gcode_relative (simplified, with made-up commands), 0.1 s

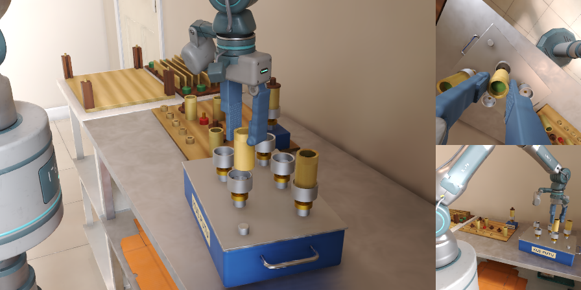R 566 -265 226, 1 0 -100, -64 76 -1, 36. Base. Camera 456 -1042 572, 9 90 -43, 99 -10 -1

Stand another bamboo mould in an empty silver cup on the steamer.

G91 G1 X-1.8 Y-2.0 Z-3.9 A0.0 B0.0 C0.0 S26.0
